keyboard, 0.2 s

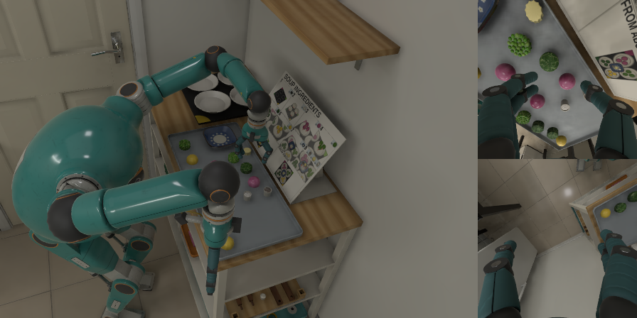R 1 728 455, 0 100 0, 10 0 100, 126, tips 0 -75 146, 12 74 147, -12 74 147. L 112 941 996, 0 100 0, 94 0 -34, 67, tips 0 46 146, 12 -38 147, -12 -38 147. Base. Camera 1039, 5 69 72, 100 -7 0

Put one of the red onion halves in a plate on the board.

L> d11 f10 s30 x5 thumb 0 -3 1 index 0 -3 1 middle 0 -4 1
